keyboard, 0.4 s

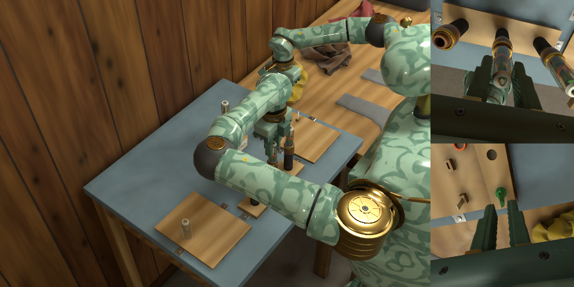R 151 1018 1283, 0 100 -1, -77 1 64, 15. L 89 939 949, 0 100 0, 65 0 76, 26. Base. Camera 1097, -5 69 72, 100 8 0

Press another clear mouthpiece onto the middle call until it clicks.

L> f7 x26
